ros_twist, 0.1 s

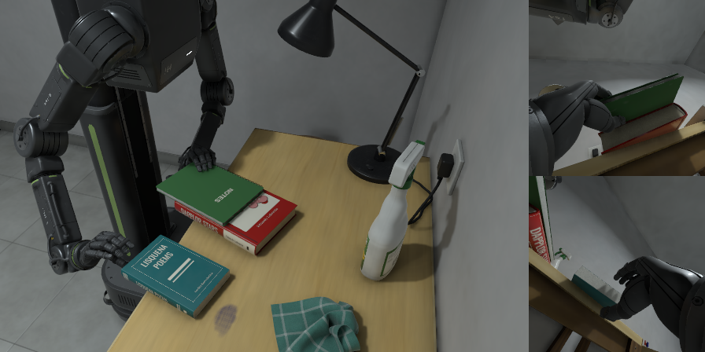R 200 -439 5, 98 -15 -9, 9 -2 100, 53, tips 12 6 105, 18 72 106, 3 72 105, -10 73 102, -23 74 92. L 238 -164 35, 65 -76 2, 1 -1 -100, 7, tips 11 -33 104, 17 -53 105, 4 -53 105, -10 -53 101, -23 -53 91. Camera 620 -877 629, -23 76 -60, 95 30 1

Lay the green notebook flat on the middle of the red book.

right_twist: {linear: {x: 0.000, y: 0.000, z: 0.000}, angular: {x: 0.00, y: 0.00, z: 0.00}}
right_gripper: {position: 0.053}
right_thumb: {thumb_x: 0.000, thumb_y: 0.000, thumb_z: 0.000}
right_index: {index_x: 0.000, index_y: 0.000, index_z: 0.000}
right_middle: {middle_x: 0.000, middle_y: 0.000, middle_z: 0.000}
right_ring: {ring_x: 0.000, ring_y: 0.000, ring_z: 0.000}
right_little: {little_x: 0.000, little_y: 0.000, little_z: 0.000}
left_twist: {linear: {x: 0.000, y: 0.000, z: 0.000}, angular: {x: 0.00, y: 0.00, z: 0.00}}
left_gripper: {position: 0.000}
left_thumb: {thumb_x: 0.000, thumb_y: 0.000, thumb_z: 0.000}
left_index: {index_x: 0.000, index_y: 0.000, index_z: 0.000}
left_middle: {middle_x: 0.000, middle_y: 0.000, middle_z: 0.000}
left_ring: {ring_x: 0.000, ring_y: 0.000, ring_z: 0.000}
left_little: {little_x: 0.000, little_y: 0.000, little_z: 0.000}
